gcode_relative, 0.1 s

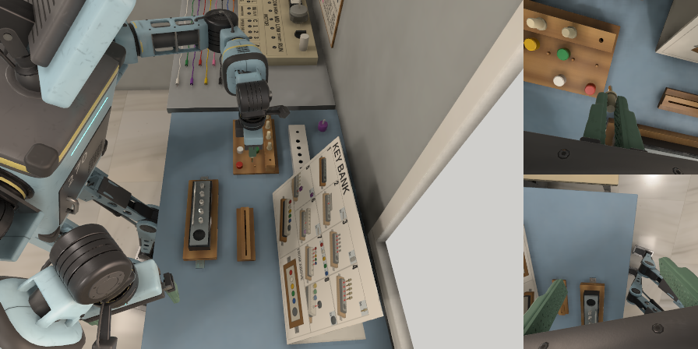R 394 -331 305, 0 -1 -100, -87 -50 0, 110. L 486 166 133, 0 1 -100, 26 -97 -1, 11. Base. Camera 609 -436 920, -9 55 -83, 98 19 2

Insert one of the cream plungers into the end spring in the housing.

T2 G91 G1 X-18.9 Y-14.5 Z0.2 A0.1 B0.2 C0.2 S0.2
